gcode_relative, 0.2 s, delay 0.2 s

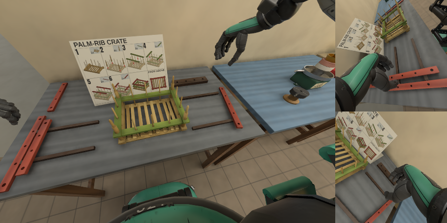R 491 -332 266, 0 0 -100, 94 34 0, 40, tips 14 19 124, 21 74 125, 4 74 125, -12 75 122, -28 77 109. L 446 451 139, 1 0 -100, -31 95 -1, 40, tips 14 -19 124, 21 -74 125, 4 -74 125, -13 -75 122, -28 -77 110. Base. Head -14 44. Camera 134 -19 466, 60 -17 -78, -23 -97 3

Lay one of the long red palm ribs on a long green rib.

T1 G91 G1 X0.0 Y0.0 Z0.0 A0.0 B0.0 C0.0 S40.1
T2 G91 G1 X-5.1 Y10.7 Z-24.4 A-0.3 B0.4 C-7.1 S40.4
